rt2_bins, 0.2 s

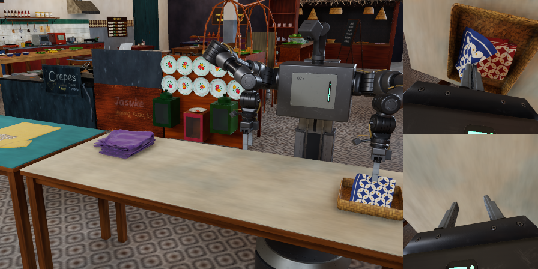R 461 -221 152, 0 0 -100, -100 0 0, 59. L 536 313 116, 23 0 -97, -97 -1 -23, 2. Base. Camera 2003 256 689, -87 -40 -29, -42 91 0

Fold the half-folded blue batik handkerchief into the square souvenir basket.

0 128 128 128 128 128 128 119 119 128 120 128 116 128 252 128 128 128
